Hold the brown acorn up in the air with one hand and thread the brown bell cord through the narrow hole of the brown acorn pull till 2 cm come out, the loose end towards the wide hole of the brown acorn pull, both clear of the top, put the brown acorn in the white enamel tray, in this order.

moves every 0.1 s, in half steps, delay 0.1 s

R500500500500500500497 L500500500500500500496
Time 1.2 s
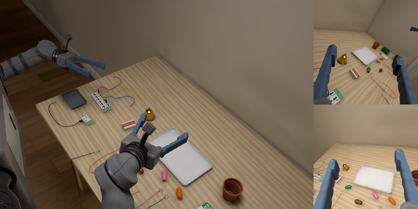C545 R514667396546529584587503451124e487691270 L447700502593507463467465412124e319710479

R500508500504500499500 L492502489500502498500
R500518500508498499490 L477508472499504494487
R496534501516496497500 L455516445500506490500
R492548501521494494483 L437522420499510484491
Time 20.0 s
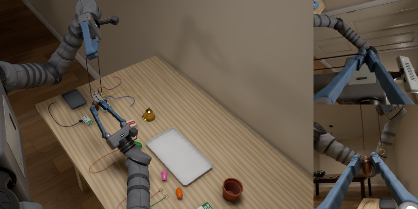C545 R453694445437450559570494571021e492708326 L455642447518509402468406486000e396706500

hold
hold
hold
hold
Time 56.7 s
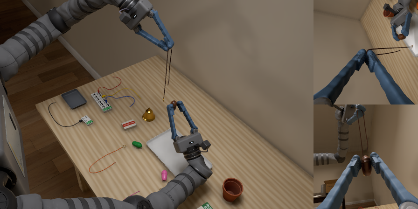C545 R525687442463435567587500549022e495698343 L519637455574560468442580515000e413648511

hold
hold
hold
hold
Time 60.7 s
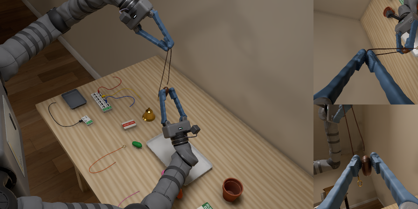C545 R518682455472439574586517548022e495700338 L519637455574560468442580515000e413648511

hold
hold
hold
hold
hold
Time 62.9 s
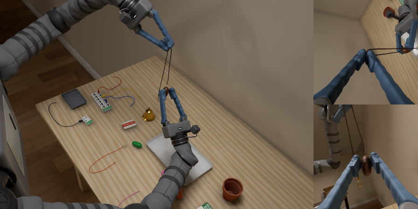C545 R518682455472439574586517548022e495700338 L519637455574560468442580515000e413648511

hold
hold
hold
hold
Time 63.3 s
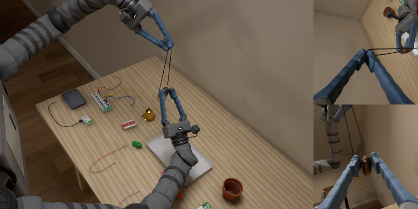C545 R518682455472439574586517548022e495700338 L519637455574560468442580515000e413648511

hold
R500500500502500498500 L500504500
R498500500505500495500 L500506500
L500510500
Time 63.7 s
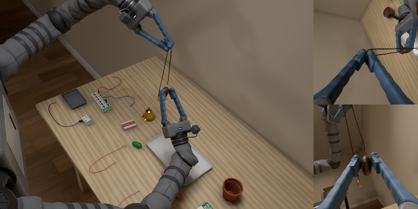C545 R518682455471438573586516548022e495700338 L519637455574560468442580515000e413648511

L500512500
L500512500
L500512500
R500500500500500498500 L500510500
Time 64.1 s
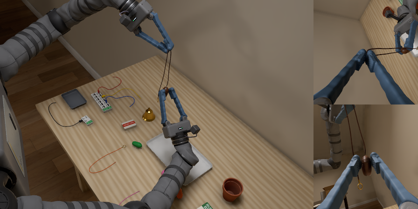C545 R518682455470438572587514548022e495700339 L519639455574560468442580515000e412649511

R502500500 L500512500
R502500502 L500512500
R502500502 L500512500
L500510500
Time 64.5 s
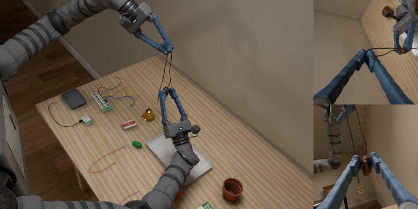C545 R518682455470438572587513548022e495699340 L519641455574560468442580515000e412650511

hold
hold
hold
hold
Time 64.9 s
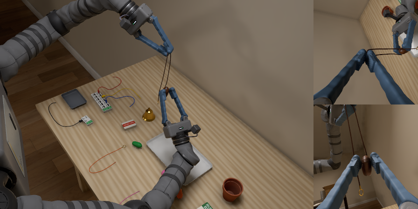C545 R518682455470438572587513548022e495699340 L519642455574560468442580515000e412651511

hold
hold
hold
hold
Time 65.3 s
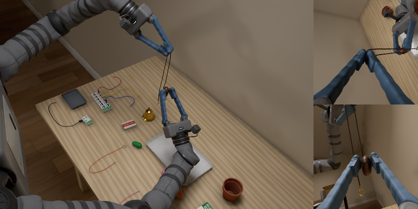C545 R518682455470438572587513548022e495699340 L519642455574560468442580515000e412651511

hold
hold
hold
hold
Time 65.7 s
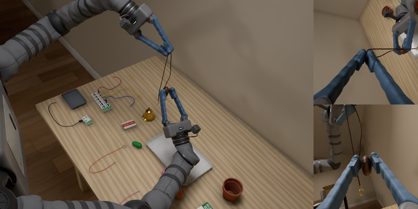C545 R518682455470438572587513548022e495699340 L519642455574560468442580515000e412651511

hold
hold
hold
hold
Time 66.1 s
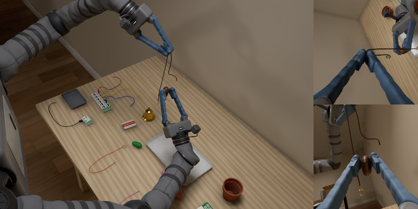C545 R518682455470438572587513548022e495699340 L519642455574560468442580515000e412651511

hold
hold
hold
hold
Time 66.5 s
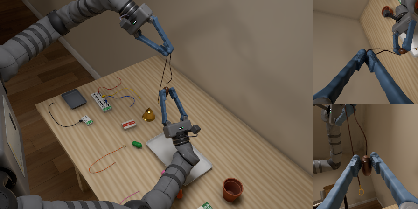C545 R518682455470438572587513548022e495699340 L519642455574560468442580515000e412651511

hold
hold
hold
hold
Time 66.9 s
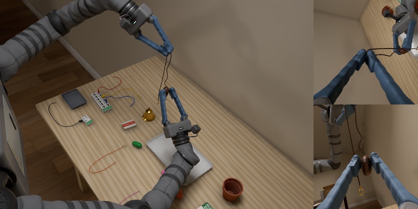C545 R518682455470438572587513548022e495699340 L519642455574560468442580515000e412651511

hold
hold
hold
hold
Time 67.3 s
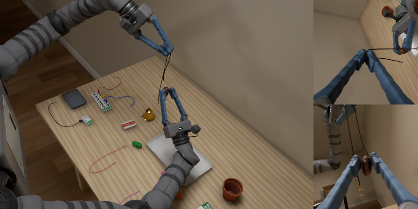C545 R518682455470438572587513548022e495699340 L519642455574560468442580515000e412651511

hold
hold
hold
hold
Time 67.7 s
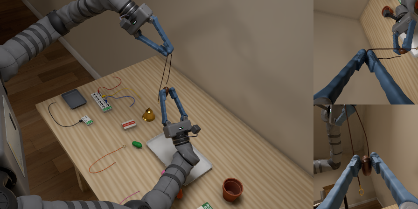C545 R518682455470438572587513548022e495699340 L519642455574560468442580515000e412651511

hold
hold
hold
hold
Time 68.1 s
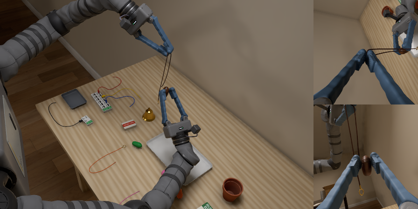C545 R518682455470438572587513548022e495699340 L519642455574560468442580515000e412651511

hold
hold
L500490500
R498500498 L500482500
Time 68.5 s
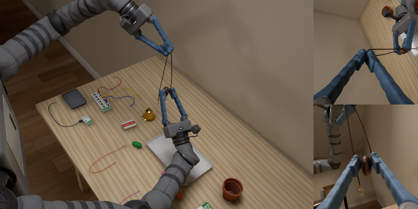C545 R518682455470438572587513548022e495699340 L519642455574560468442580515000e412651511

L500474500e509490494
L500474500
L500478500
hold
